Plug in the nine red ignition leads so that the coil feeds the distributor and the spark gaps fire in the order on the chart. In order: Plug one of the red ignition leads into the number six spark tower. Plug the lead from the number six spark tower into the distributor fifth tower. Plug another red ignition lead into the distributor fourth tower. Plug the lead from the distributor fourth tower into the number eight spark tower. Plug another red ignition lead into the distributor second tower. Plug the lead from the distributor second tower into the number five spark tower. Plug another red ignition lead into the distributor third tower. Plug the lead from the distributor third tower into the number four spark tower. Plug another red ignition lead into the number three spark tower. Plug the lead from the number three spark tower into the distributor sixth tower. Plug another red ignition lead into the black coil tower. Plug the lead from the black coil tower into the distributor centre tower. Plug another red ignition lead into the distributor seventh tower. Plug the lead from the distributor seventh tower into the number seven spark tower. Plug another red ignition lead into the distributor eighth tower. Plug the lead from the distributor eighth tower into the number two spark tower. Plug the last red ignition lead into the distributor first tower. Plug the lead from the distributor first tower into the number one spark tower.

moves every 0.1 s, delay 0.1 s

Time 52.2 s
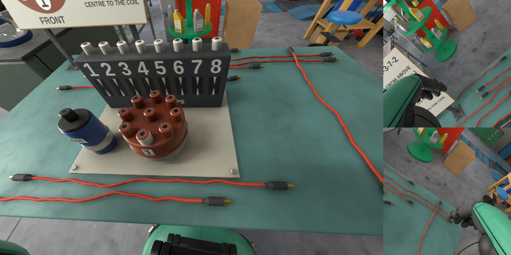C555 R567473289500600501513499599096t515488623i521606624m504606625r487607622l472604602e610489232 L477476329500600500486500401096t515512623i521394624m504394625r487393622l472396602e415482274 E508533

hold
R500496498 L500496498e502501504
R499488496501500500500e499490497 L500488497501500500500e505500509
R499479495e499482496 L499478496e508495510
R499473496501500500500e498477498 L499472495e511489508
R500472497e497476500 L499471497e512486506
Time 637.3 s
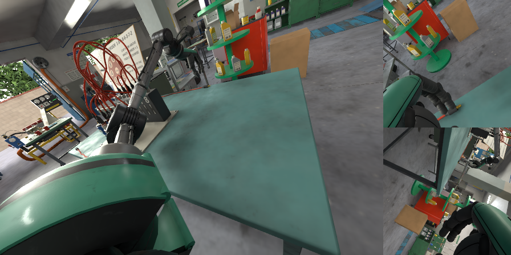C532 R598531208571532563433505574024t515527624i523566626m506567625r490540566l479539560e524516102 L496538417511599506454510412024t515473624i523434625m507433625r490459566l478461560e433533335 E560522

L495511513
L492517521
L491519524
L492519524
L492518524
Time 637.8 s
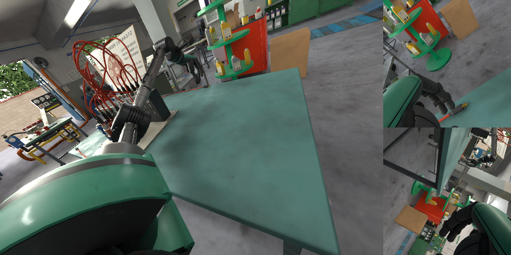C532 R598531208571532563433505574024t515527624i523566626m506567625r490540566l479539560e524516102 L493544425511599505454510412024t515473624i523434625m507433625r490459566l478461560e436534336 E560522

L491518524
L491518524
L493515520500500500500
hold
L499501503
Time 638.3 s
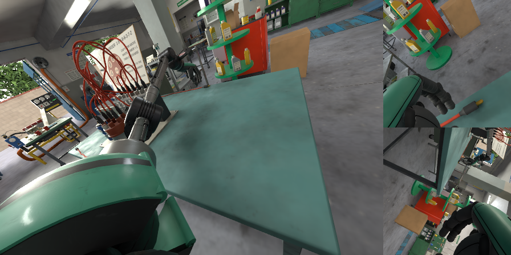C532 R598531208571532563433505574024t515527624i523566626m506567625r490540566l479539560e524516102 L489554438511599505453509412024t515473624i523434625m507433625r490459566l478461560e446534338 E560522

hold
L500500500
hold
hold
L500501499
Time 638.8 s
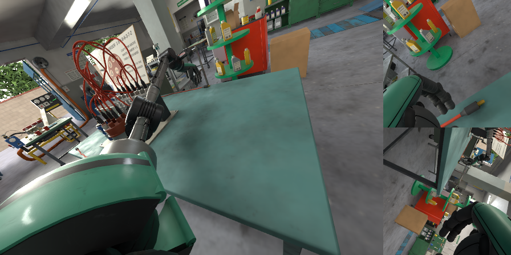C532 R598531208571532563433505574024t515527624i523566626m506567625r490540566l479539560e524516102 L489554438511599505454510412024t515473624i523434625m507433625r490459566l478461560e447533338 E560522

hold
L500500500
hold
hold
L513505503
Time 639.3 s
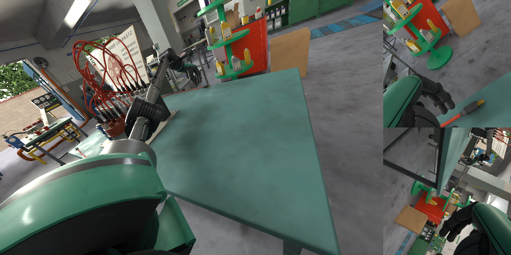C532 R598531208571532563433505574024t515527624i523566626m506567625r490540566l479539560e524516102 L489554438511599505454510412024t515473624i523434625m507433625r490459566l478461560e447534338 E560522

L524511505
L521513503
L509511500
L502509499501500500500
L501508499
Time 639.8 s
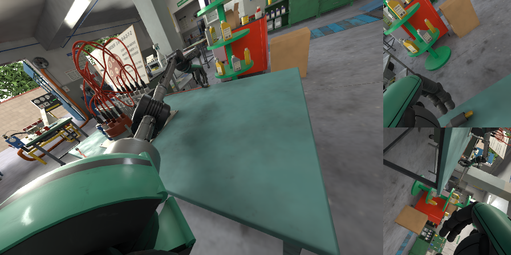C532 R598531208571532563433505574024t515527624i523566626m506567625r490540566l479539560e524516102 L496559439511599505454510412024t515473624i523434625m507433625r490459566l478461560e452535339 E560522

L501508500
L500506500
L500503500
hold
hold
hold
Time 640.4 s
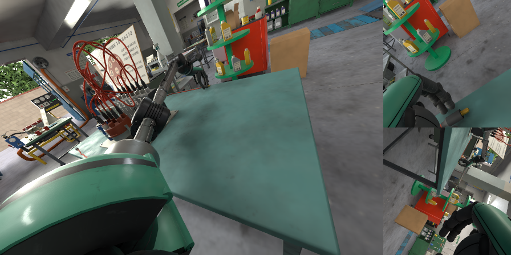C532 R598531208571532563433505574024t515527624i523566626m506567625r490540566l479539560e524516102 L496562439511599506453510412024t515472624i523434625m507433625r490459566l478461560e451537339 E560522

Lt500496500i500504500m500505500
hold
Lt500496500i500504500m500505500
Lt500496500i500504500m500505500
Lt500496500i500504500m500505500
Lt500496500i500504500m500505500
